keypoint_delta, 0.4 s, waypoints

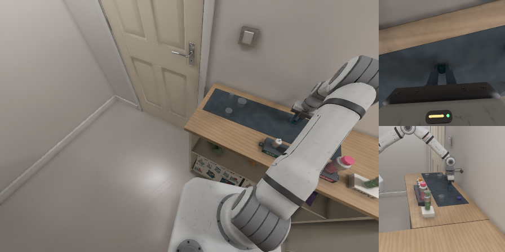R 592 691 503, 0 100 0, 82 0 -58, 17. Base. Camera 1569, 0 83 56, 100 0 0

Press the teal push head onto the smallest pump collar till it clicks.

R451436455506500495492500505 B500500500
